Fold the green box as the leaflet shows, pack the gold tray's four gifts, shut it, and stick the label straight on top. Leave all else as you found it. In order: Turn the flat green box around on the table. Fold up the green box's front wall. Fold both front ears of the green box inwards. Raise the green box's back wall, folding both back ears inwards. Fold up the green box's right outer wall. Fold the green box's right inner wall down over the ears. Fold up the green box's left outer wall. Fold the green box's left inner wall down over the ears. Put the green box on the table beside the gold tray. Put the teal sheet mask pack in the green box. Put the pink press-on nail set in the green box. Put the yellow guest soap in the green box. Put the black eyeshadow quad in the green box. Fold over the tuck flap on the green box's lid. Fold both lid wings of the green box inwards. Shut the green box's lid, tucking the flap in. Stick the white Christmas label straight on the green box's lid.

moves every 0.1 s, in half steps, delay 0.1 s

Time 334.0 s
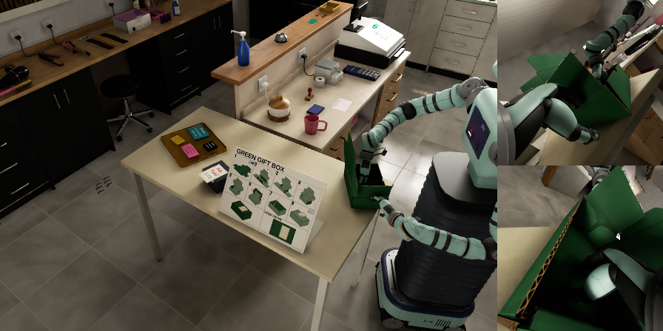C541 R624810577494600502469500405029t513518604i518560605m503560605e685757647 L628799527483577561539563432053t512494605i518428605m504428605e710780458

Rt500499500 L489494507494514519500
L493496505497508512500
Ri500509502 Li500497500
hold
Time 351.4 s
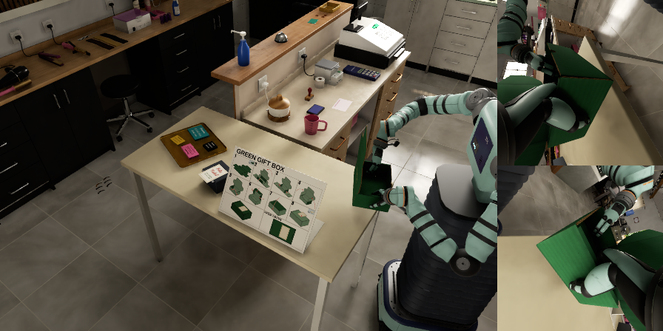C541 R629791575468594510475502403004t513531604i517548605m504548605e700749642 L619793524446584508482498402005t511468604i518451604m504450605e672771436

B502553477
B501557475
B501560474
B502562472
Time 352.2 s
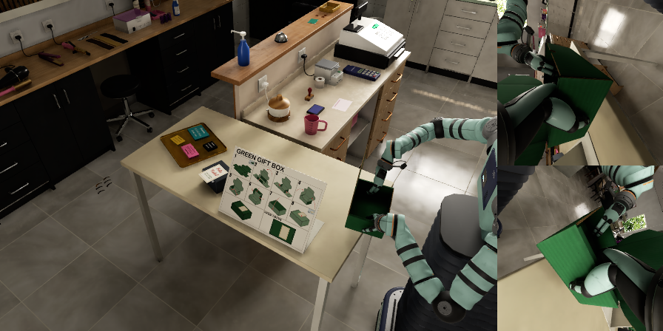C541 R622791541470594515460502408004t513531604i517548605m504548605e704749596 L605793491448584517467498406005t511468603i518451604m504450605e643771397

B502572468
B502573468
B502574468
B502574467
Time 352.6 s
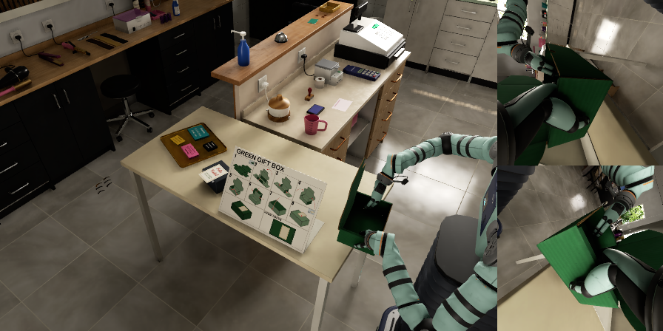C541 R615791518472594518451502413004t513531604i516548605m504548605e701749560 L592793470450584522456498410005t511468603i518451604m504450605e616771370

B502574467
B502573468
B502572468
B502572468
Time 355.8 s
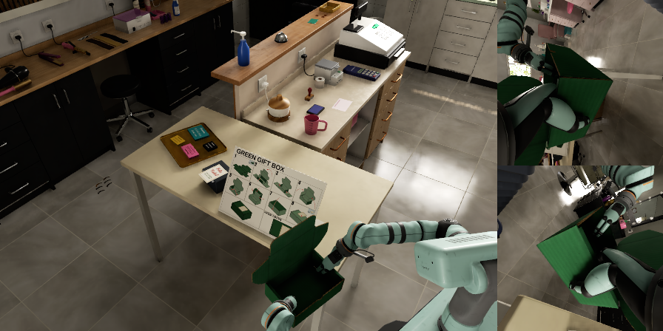C541 R559791446482594528419502441004t513531604i516548605m504548605e657749451 L519793412464584541423498436005t511468603i518451604m504450605e503771312

B520527487
B522529486
B525531485
B527534484
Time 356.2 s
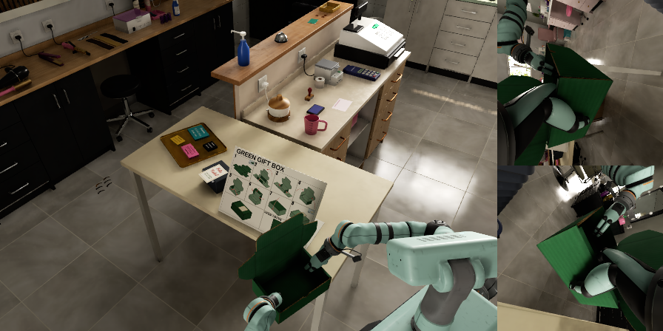C541 R549791448483594529417502445004t513531604i516548605m504548605e646749450 L507793416465584542421498439005t511468603i518451604m504450605e487771316

B529537483
B530539482
B532541481
B534543480
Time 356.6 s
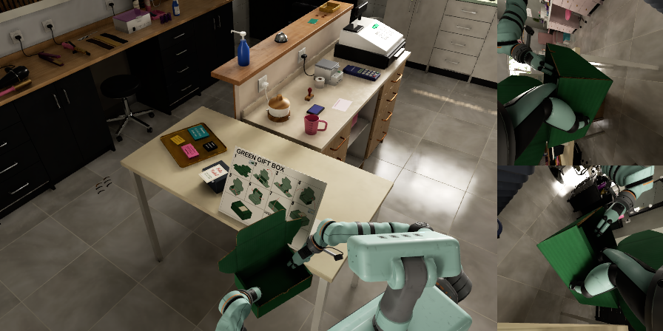C541 R534791451484594530414502449004t513531604i516548605m504548605e632749448 L490793421468584544418498443005t511468603i518451604m504450605e466771323

B535545479
B537546478
B538548477
B539550477
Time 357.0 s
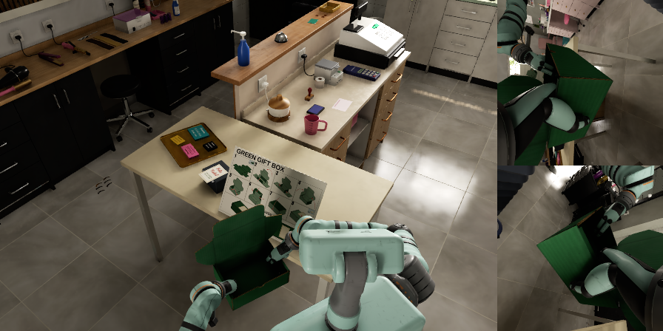C541 R516791456486594531411502455004t513531604i516548605m504548605e613749447 L470793429471584546414498449005t511468603i518451604m504450605e440771332

B541552476
B542553475
B543554474
B544555474
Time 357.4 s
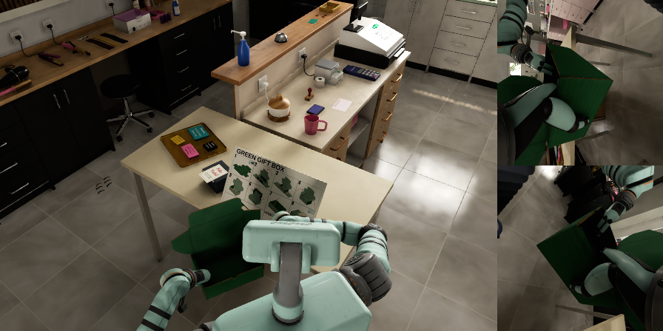C541 R495791464489594532408502461004t513531604i516548605m504548605e592749447 L448793440474584548411498455005t511468603i518451604m504450605e410771346

B545556474
Rt502519492m500493497 B545557474
B546558473
Lm500504499 B546558472
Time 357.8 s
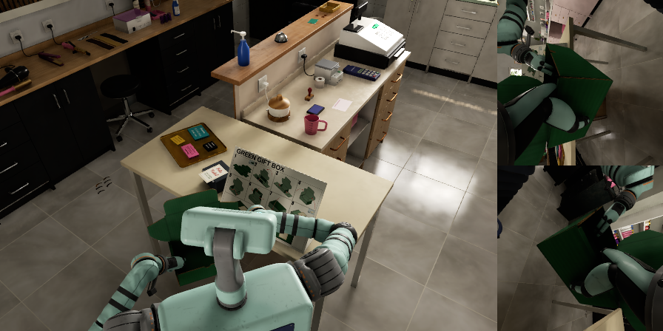C541 R474791473491594533405502469004t513531604i516548605m504548605e569749449 L425793454478584550407498463005t511468603i518451604m504450605e379771363

B547558472
B547559473
B547559472
B547559472
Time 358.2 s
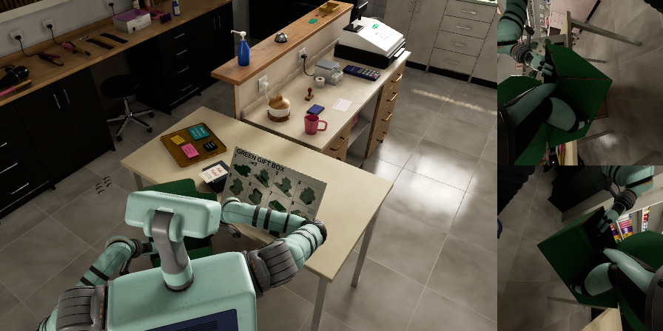C541 R452791485494594533403502477004t512531604i516548605m503548605e545749453 L402793470482584552404498471005t511468603i518451604m504450606e349771383

B547559472
B546558473
B546557473
B546558473
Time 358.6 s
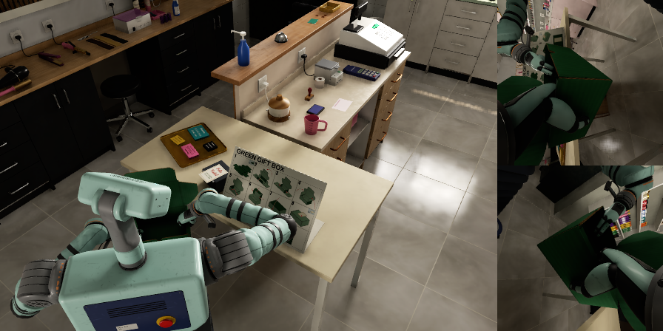C541 R431791499497594534401502486004t512531604i516548605m503548605e521749459 L380793488487584553402498479005t511468603i518451604m504450606e320771406

B545557473
B544556474
B544555474
B543554475
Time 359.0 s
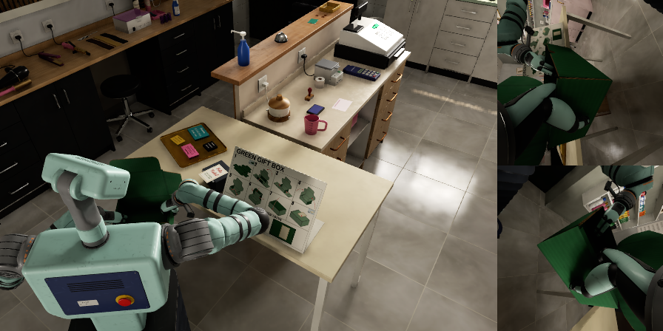C541 R413791514500594534400502494004t512531604i516548605m503548605e499749467 L360793507491584554401498487005t511468603i518451604m504450606e294771431

B541552475
B540551476
B539549477
B538547478
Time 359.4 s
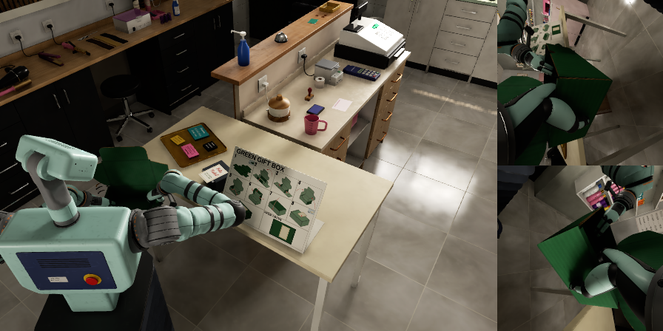C541 R397791530502594534400502501004t512531604i516548605m503548605e479749476 L344793527496584554400498495005t511468603i518451604m504450606e272771455

B537546478
B535545479
B533542480
B531540481
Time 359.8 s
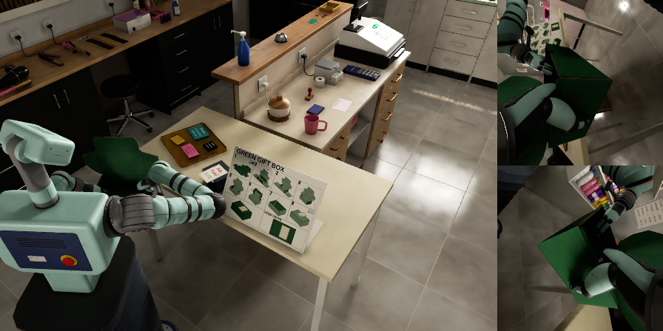C541 R383791544505594533400502508004t512531604i516548605m503548605e462749485 L331793545499584554400498502005t511468603i518451604m504450606e254771479

B530538482
B528536484
B526533485
B524530485
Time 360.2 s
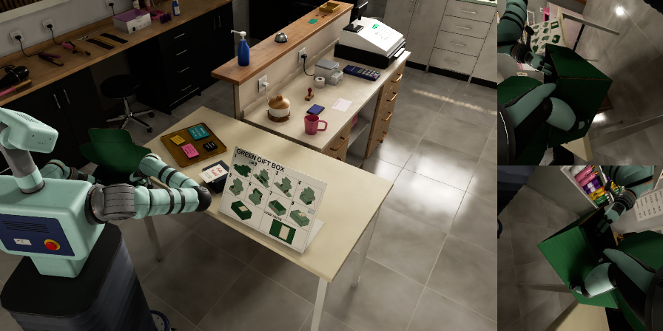C541 R373791557507594533401502514004t512531604i516548605m503548605e448749493 L321793560502584554400498507005t511468603i518451604m504450606e240771498

B522528486
B520526488
B518523490
B515520491
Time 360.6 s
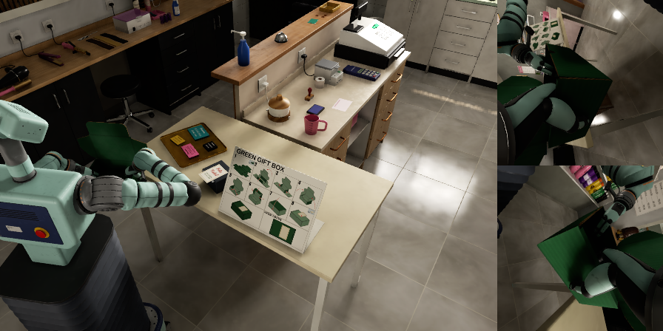C541 R366791567508594533402502518004t512531604i516548605m503548605e439749500 L314793572505584554401498511005t511468603i518451604m504450606e231772514

B513518492
B511515493
B509512494
B507509496
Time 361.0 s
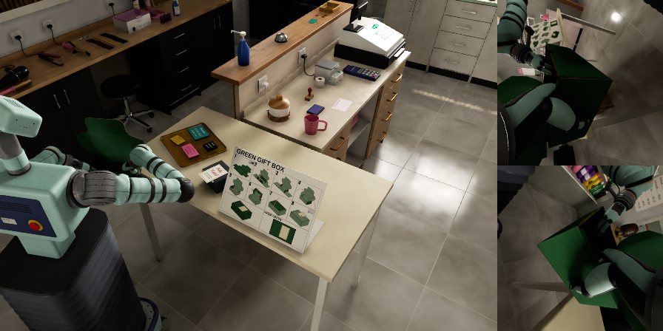C541 R362791573509594533402502520004t512531604i516548605m503548605e432749504 L310793580506584554401498514005t511468603i518451604m504450606e225772523

B505506498
hold
hold
hold
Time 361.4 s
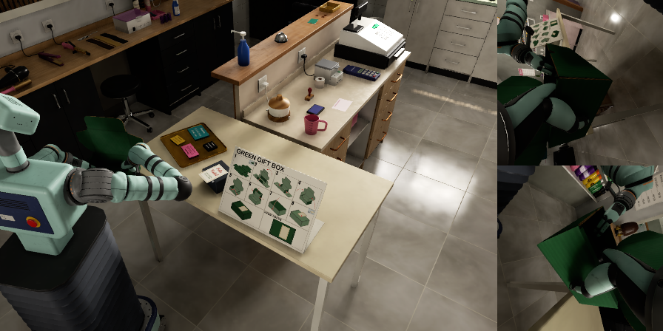C541 R360791575509594532402502521004t512531604i516548605m503548605e430749506 L308793583506584554401498515005t511468603i518451604m504450606e223772527

hold
hold
hold
Li499507498m500505498
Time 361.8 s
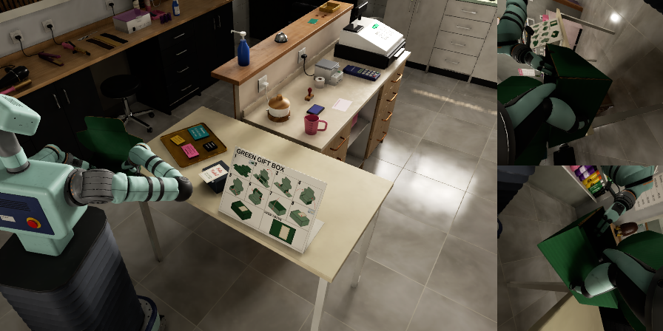C541 R361791575509594533402502521004t512531604i516548605m503548605e430749506 L309793582506584554401498515005t511468603i518451604m504450606e223771527

B500502498
B501506494
B501510490
B502513486
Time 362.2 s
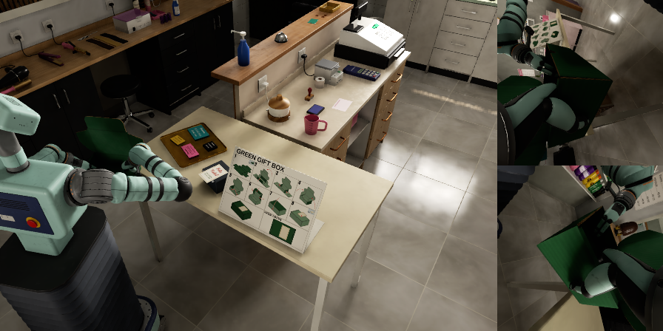C541 R361791575509594533402502522004t512531604i516548605m503548605e430749505 L309793583507584554401498515005t511468603i517451605m504450606e223771528

B502517482
B503521478
B504525474
B504528470
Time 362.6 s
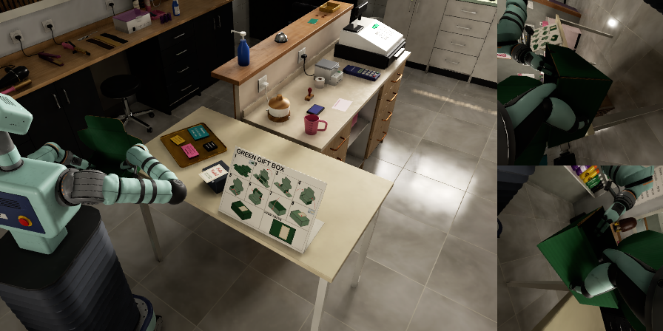C541 R359791574511594532404502527004t512531604i516548605m503548605e424749501 L307793585510584554402498521005t511468603i517451605m504450606e219771535

B504531467
B505535464
B506539460
B507542456
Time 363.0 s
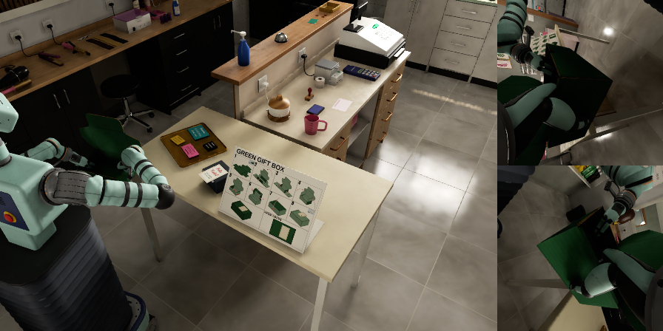C541 R356791574514594531407502537004t512531604i516548605m503548605e413749495 L306793590515584552405498530005t511468603i517451605m504450606e212771549

B507544453
B508547450
B509550447
B509553444
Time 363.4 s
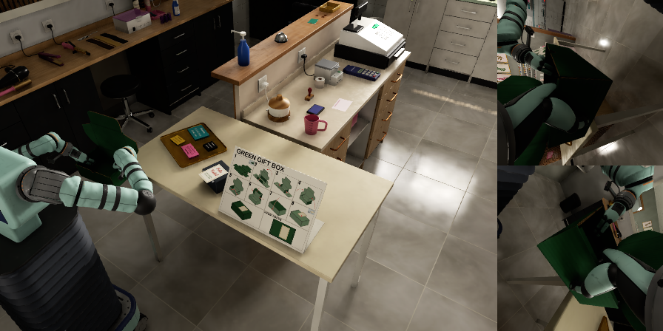C541 R351791575518594528413502549004t512531604i516548605m503548605e397749488 L304793598522584550410498544005t511468603i517451605m504450606e206771570

B509556441
B510558439
B511560436
B511563434
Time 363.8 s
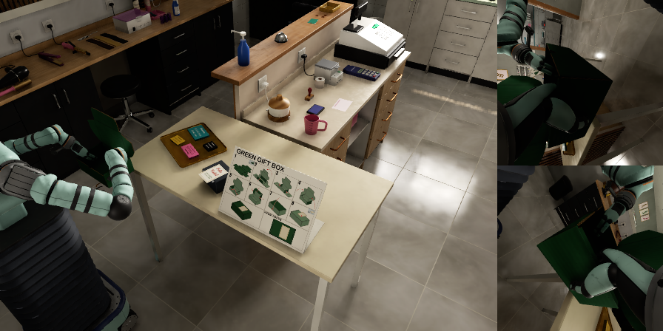C541 R346791576523594525423502564004t512531604i516548605m503548605e375749483 L303793607531584545419498559005t511468603i517451605m504450606e202771598

B512565432
B512566430
B513567428
B513569427
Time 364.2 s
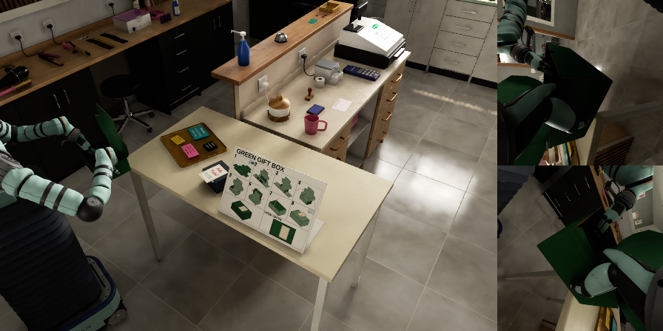C541 R340791579528594519438502579004t512531604i516548605m503548605e349749482 L305793618540584538433498574005t511468603i517451605m504450606e204771630

Lt500488496i500508497m500505497 B513570426
B513571424
B514573423
B514573423
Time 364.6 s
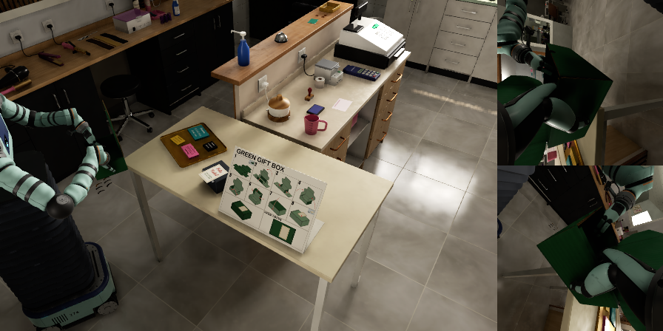C541 R335791583531594513458502591004t512531604i516548605m503548605e321749486 L309793629547584528452498588005t510468604i518451605m503450605e214771664

B514573423
B514574422
B514574421
B514573422
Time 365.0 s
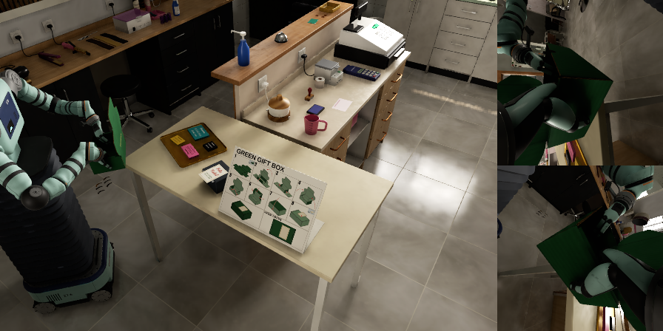C541 R330791589534594505481502598004t512531604i516548605m503548605e294749498 L316793640552584516474498597005t510468604i518451605m503450605e232771696

B514573422
B514573422
B514573423
B514572424
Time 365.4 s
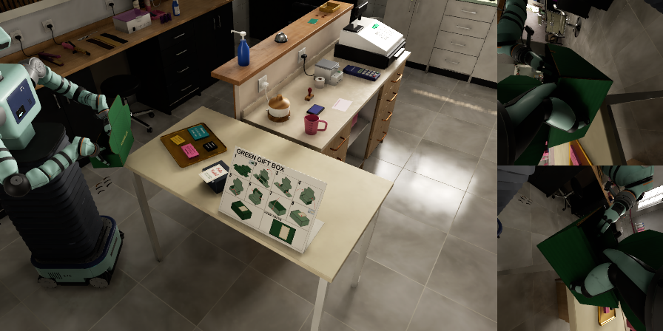C541 R327791596534594497505502600004t512531604i516548605m503548605e270749516 L326793649555584503498498600005t510468604i518451605m503450605e257771723

B513571425
B513569427
B513568428
B512566430
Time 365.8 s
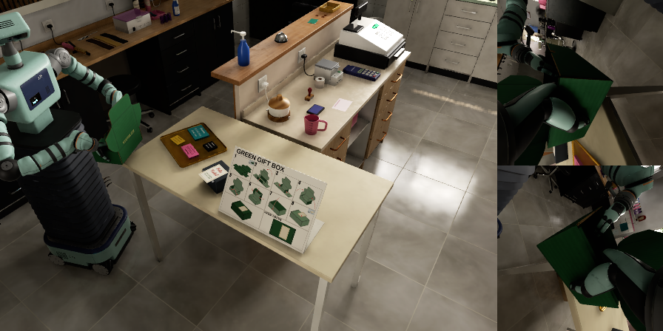C541 R326791603532594489527502596004t512531604i516548605m503548605e252749538 L337793655554584490521498598005t510468604i518451605m503450605e287771743

B511565432
Rt502518493i501486494 B511563434
B511561436
B511558438
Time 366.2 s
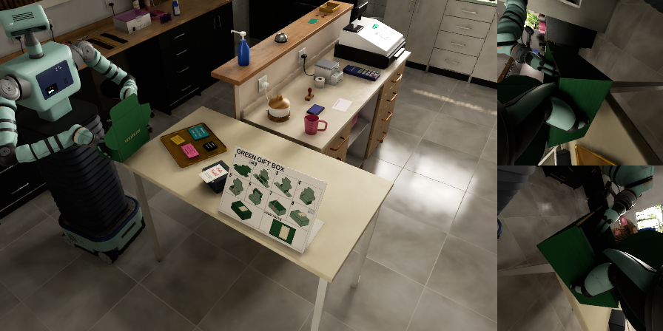C541 R326791610529594482547502588004t512531604i516548605m503548605e240749562 L347793658550584479541498591005t510468604i518451605m503450605e317771755

Ri500487495 B510556441
B509553443
B509551446
Rt501518492i498489495 B508548449
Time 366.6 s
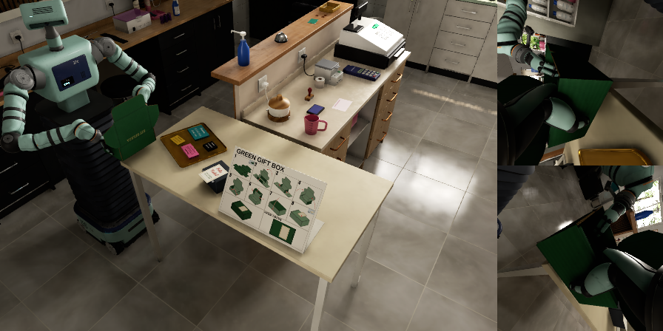C541 R328791615525594477563502578004t513531604i519547605m503548605e234749584 L358793659545584470557498582005t510468604i518451605m503450605e345771759

B507545453
B507542456
B506539459
B505535463
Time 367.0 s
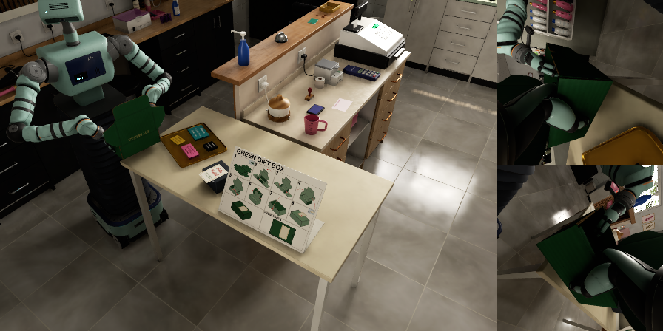C541 R329791620521594474573502568004t513531604i519548605m503548605e233749602 L365793658541584464569498573005t510468604i518451605m503450605e368771759

B505532467
B505528470
B504525473
B503521477
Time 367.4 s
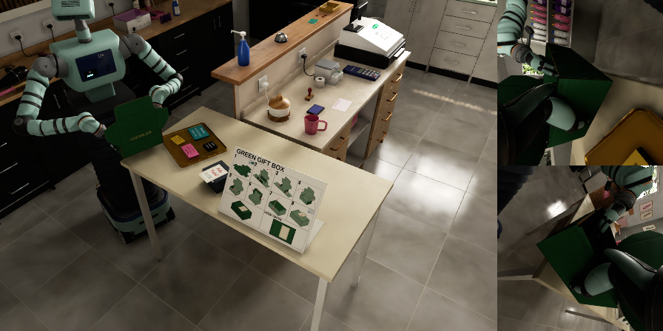C541 R331791622519594472580502560004t513531604i519548605m503548605e233749615 L371793657537584460576498565005t510468604i518451605m503450605e385771757

B502518481
B502514486
B501510490
B501506493
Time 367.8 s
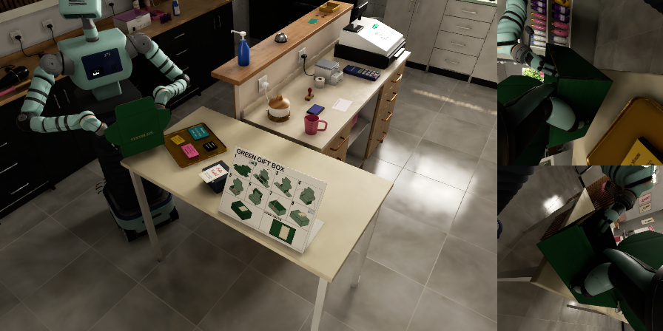C541 R332791624517594471584502555004t513531604i519548605m503548605e234749622 L374793656534584458580498560005t510468604i518451605m503450605e394771755

B500503497
hold
hold
hold
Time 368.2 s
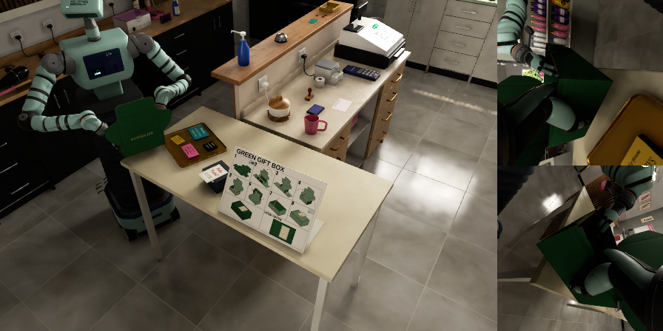C541 R332791624517594471584502554004t513531604i519548605m503548605e234749624 L374793655534584457580498559005t510468604i518451605m503450605e395771755

hold
hold
R504504486t502518493i498488495 L504504486
R506512468 L506512468500500500500t500488495m500504498
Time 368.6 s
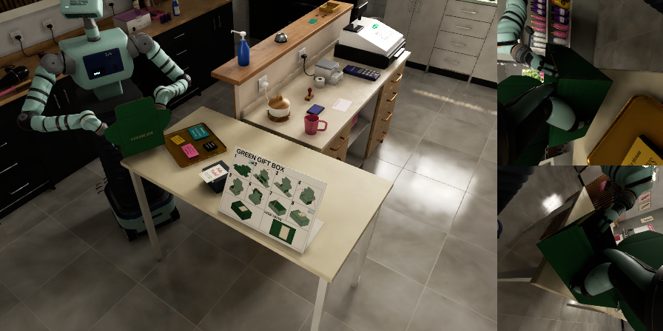C541 R332792624517594471584502554004t513531604i519548605m503548605e234749624 L374793655534584457580498559005t510468604i518451605m503450605e395771755

R507524461 L507522461502500502500t500487495
R508534465 L506532464t501485494i499510496m500505498
R504540480 L505538478t501483493i499511496m501506498
R500542496 L500540496t501482492i499512495
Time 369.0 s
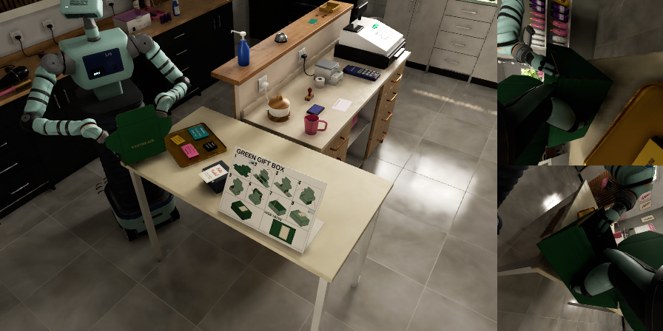C541 R334798615517594471584502554004t513531604i519547605m503548605e236751624 L376800647533585458580498559005t510468603i518451605m503450605e394772748

R500534504 L498534504t501485494i500510496
R500522504 L498524504t501488495i500507497m500504498
R498514504 L498514502t501486494i500509496m500505498
R498510502 L498508500t501484493i499510496
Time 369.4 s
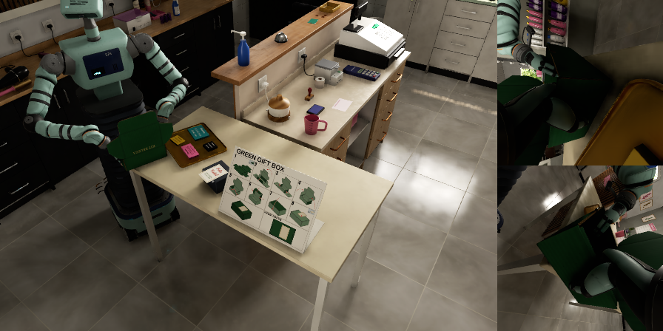C541 R334806616517594471584502554004t513531604i519547605m503548605e237754626 L376807647533585458580498559005t510468603i518451604m504450605e392774749

L500504502t502481492i499511496m500506498
Li499510496
hold
Lm500506497
R500498502 L500498500500500500500
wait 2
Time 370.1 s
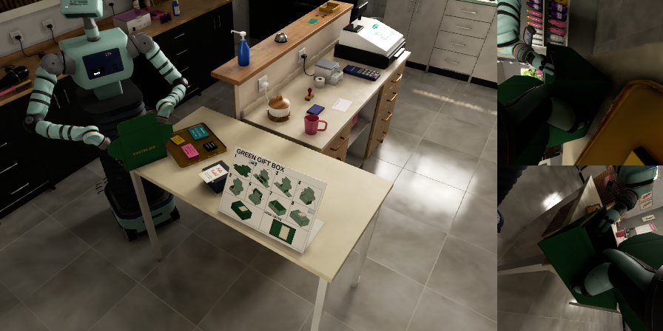C541 R334806616517594471584502554004t513531604i519547605m503548605e238755627 L376807647533585458580499560004t510468603i518452604m503451605e392774749

hold
L500498502
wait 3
Rt503518493m500494497 Lt503482492
Rt501509497i499494498m500497499 Lt501491497i500505498m500503499
R500498500500500498500t500499500i500501500m501500500 L500500502502502502500t500501500i500499500m500499500
Rm500501500 L500500502504502502500
R500496500t500499500i500502500m500502500 L502498500504500502500t500501500i500498500m500498500
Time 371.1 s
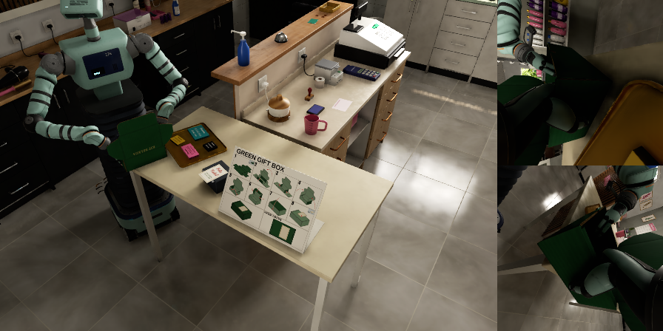C541 R334806616517594471584501554006t513530604i519548605m503548605e237755627 L376807647532585458580499559006t510469604i518451604m503450605e392774749

Rt500498500i500502500m500502500 L502498500502500502500t500502500i500498500m500498500
R500494502500500498500t500497500i500503500m500503500 L500494502502500504500t500503500i500497500m500497500
R499486506498502496500t500492500i500509500m500508500 L500484502504500504500t501509501i500492501m500493500
R497474508 L500472502505502507500t502508501
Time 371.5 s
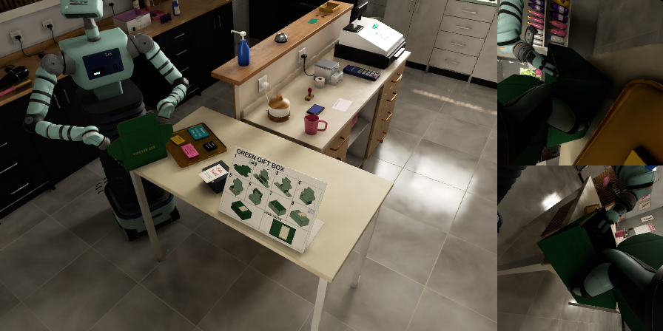C541 R334806615518594471584501554011t513527604i519551605m504551605e237755627 L376807647530587460581499559011t509472604i518448604m503448605e393773748

R495458511500502496500t499495500i499505500 L500454504509500511500t502506501i500496501
R492442517502504496500i499502500 L501436508512498514500t502503500
R485428520506510499500m500501500 L498424516514494516500
R477422521510514501500 L499420524514488518500i500499500
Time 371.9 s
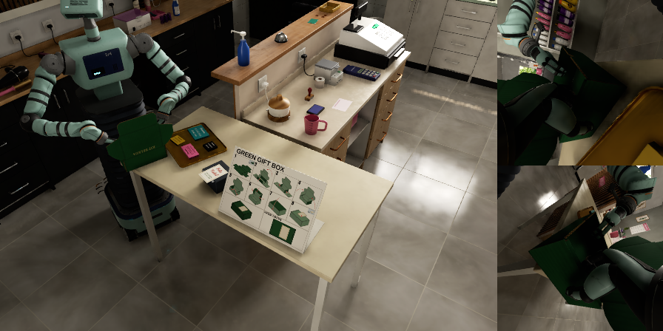C541 R333798618520593471585498552025t513521605i518558605m504558605e234752626 L376798648523591466580502560025t512479605i518442606m503442605e398768745

R468424516514520502500 L508428531514488516500
R462432512518526502500 L522440539514490514500e535464512
R457444503518528498500 L539462541513498512500e529468524
R456458495517528496500 L556484539509506509500e526472531
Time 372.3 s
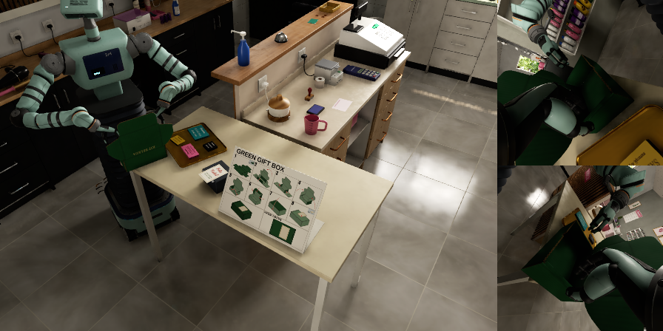C541 R326782621515596477592495538026t513520605i518559605m503558605e227744623 L378783654515596478575504566026t512480604i518441606m503441605e406760746

R455464491515530494500 L564496540509508509500e522474533
R453468488515530492500 L568500538509510509500
R455470489515528494500 L564500536507510509500
R459474491513526493500 L559500533507508509500
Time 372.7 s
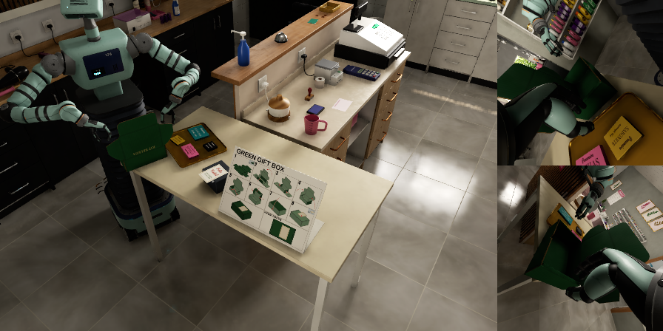C541 R316774619515598486598487515026t513520605i518559605m503558605e215737625 L391782663506598484578505562026t512480604i518441606m503441605e412754753

R469480492509520495500 L543498525505506507500
R480486496506512497500 L526498517504506502500
R490492499502506498500 L513498510
R498496502500502500500 L504498504500500500500
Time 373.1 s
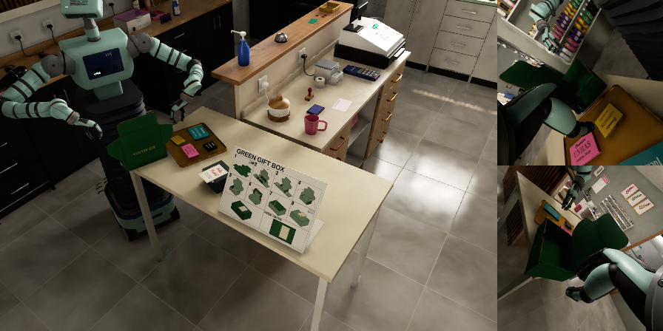C541 R310770617517598491598482498026t513520605i518559605m503558605e206732629 L401782669500599487581507558026t512480604i518441606m503441605e414750757

R500498502
hold
hold
Lt500506501i500492500m500497500
Lt500523501i500474498m500483500
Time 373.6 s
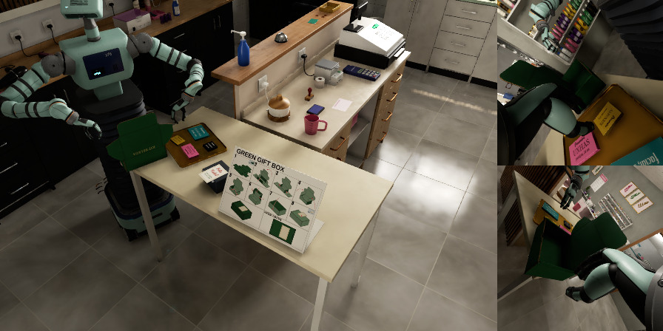C541 R310770617517598491598483498026t513520605i518559605m503558605e207732629 L401782669500599487581507558026t512480604i518441606m503441605e414750757

Lt500539493i500463492m500468496
Lt500541486i499461486m500457488
Lt499529485i499474487
Lt501515489i500486490
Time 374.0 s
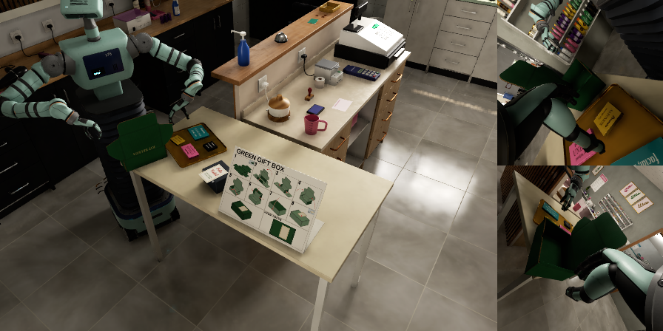C541 R310770617517598491598483498026t513520605i518559605m503558605e207732629 L401782669500599487581507558080t512516601i518404599m503410602e414750757

Lt501506494i500494495m500491494
hold
L502500502t500498502i500502502m500503503
L521516513504504498500t500492507i500508507m500511508
